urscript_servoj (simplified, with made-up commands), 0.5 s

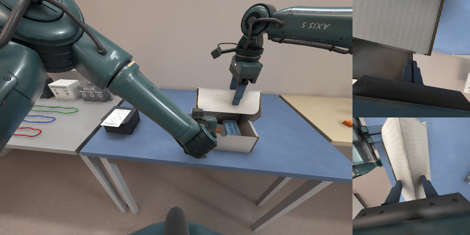R joints 123 35 -110 83 -64 92 -40, 506 -197 1043, 3 0 -100, 99 -10 2, 50. L joints 124 -8 -126 109 -138 75 133, 505 -71 967, 94 -10 -34, 10 100 0, 2. Torso joints 309. Base. Head 0 37. Camera 116 1 1251, 80 0 -60, 0 -100 0
right: servoj([2.1513, 0.6152, -1.9216, 1.4534, -1.1255, 1.6136, -0.6987])
right: rq_move(139)
left: servoj([2.1579, -0.1446, -2.2022, 1.9066, -2.4145, 1.3102, 2.3226])
left: rq_move(250)
set_torso([0.309])
set_base([0.000, 0.000, 0.0000])
set_head([0.0009, 0.6493])

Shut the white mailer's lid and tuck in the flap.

right: servoj([2.1412, 0.6165, -1.9286, 1.4563, -1.1252, 1.6143, -0.7023])
right: rq_move(141)
left: servoj([2.1601, -0.1408, -2.1961, 1.9003, -2.4038, 1.3001, 2.3100])
left: rq_move(220)
set_base([0.000, 0.000, -0.0001])
